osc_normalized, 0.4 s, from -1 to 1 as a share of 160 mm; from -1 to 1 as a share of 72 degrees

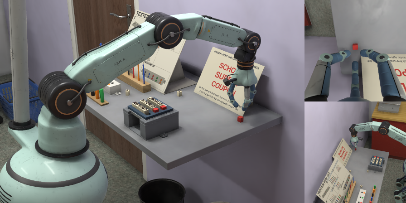R 655 -77 68, -2 0 -100, 49 87 0, 29, tips 0 -22 146, 20 12 147, -20 11 147. Base. Camera -531 -1244 868, 50 75 -43, 82 -57 -4

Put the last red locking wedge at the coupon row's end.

[0.003, -0.004, -0.077, -0.005, -0.001, 0.009, 0.59, 0.000, 0.000, 0.000, 0.000, 0.000, 0.000, 0.000, 0.000, 0.000, 0.000, 0.000, 0.000]
